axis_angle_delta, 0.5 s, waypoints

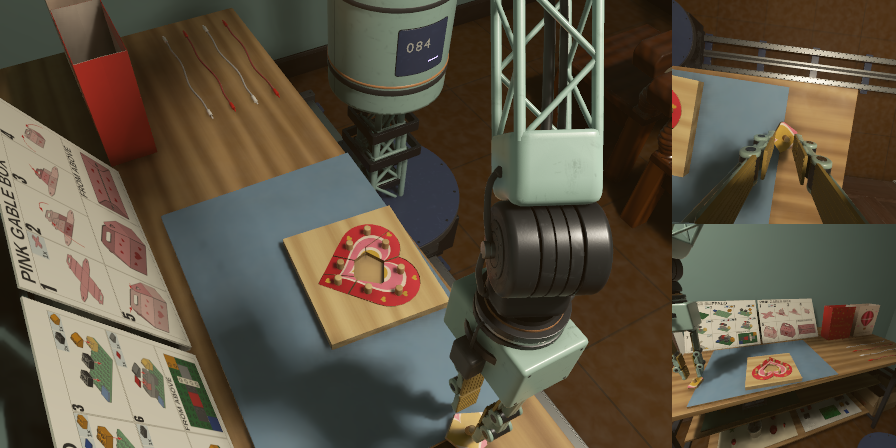R 876 -392 72, 0 0 -100, 100 -1 0, 33. Base. Camera 1086 -704 827, -58 30 -76, 46 89 0

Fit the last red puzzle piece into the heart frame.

position: -0.1 0.0 -2.6
